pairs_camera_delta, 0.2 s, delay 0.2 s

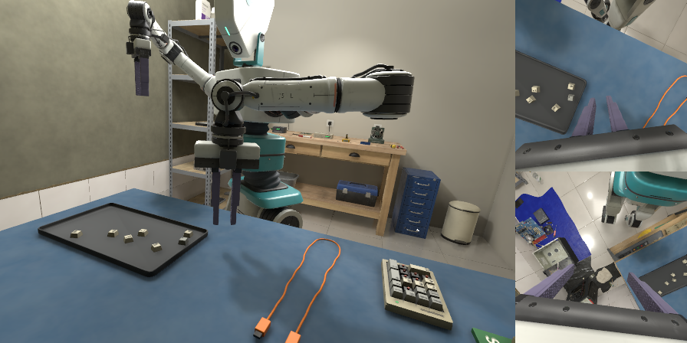R -414 -283 945, -8 97 25, 51 25 -83, 128. L -73 102 582, -7 97 25, 99 3 17, 26. Camera 316, 8 -97 -25

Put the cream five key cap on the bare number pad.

R: position x=+0 y=+0 z=+0 rotation rx=+0.0 ry=+0.0 rz=-0.1 | L: position x=-77 y=+9 z=+26 rotation rx=+1.3 ry=-19.3 rz=-4.5
